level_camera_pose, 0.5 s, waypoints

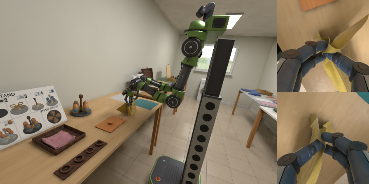R 5 440 1334, 0 100 0, 98 0 18, 0, tips 0 -6 146, 12 6 147, -12 4 146. L -45 435 1136, 0 100 1, -69 -1 73, 0, tips 0 10 145, 12 -1 145, -12 -1 147. Base. Camera 1381, 3 26 97, 99 -11 0
R501610584500600500598500518000t500500500i500500500m500500500 L489609534500600501431499573000t500500500i500500500m500500500 B500500500

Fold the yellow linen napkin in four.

R503600588500600500599500513000t500525485i500480490m500483491 L485600540500600501441499581000t500476487i500516491m500520490 B500499500
